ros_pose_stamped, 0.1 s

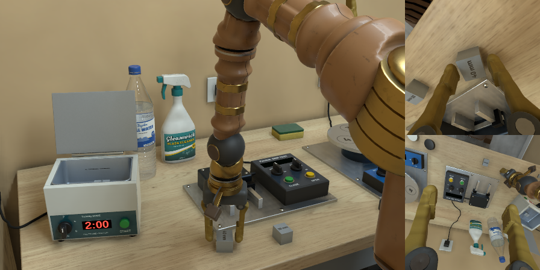R 429 45 1360, 0 0 -100, 0 100 0, 100. L 440 245 937, 7 -3 -100, 45 89 0, 45. Camera -228 579 1483, 85 -36 -39, -39 -92 0
right_pose: {position: {x: 0.4286, y: 0.0448, z: 1.3600}, orientation: {x: 0.000, y: -1.000, z: 0.002, w: 0.000}}
right_gripper: {position: 0.1000}
left_pose: {position: {x: 0.4400, y: 0.2451, z: 0.9369}, orientation: {x: 0.233, y: 0.972, z: -0.009, w: 0.036}}
left_gripper: {position: 0.0451}

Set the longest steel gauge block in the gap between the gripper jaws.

right_pose: {position: {x: 0.4288, y: 0.0448, z: 1.3599}, orientation: {x: 0.000, y: -1.000, z: 0.001, w: 0.000}}
left_pose: {position: {x: 0.4402, y: 0.2453, z: 0.9242}, orientation: {x: 0.233, y: 0.972, z: -0.008, w: 0.037}}
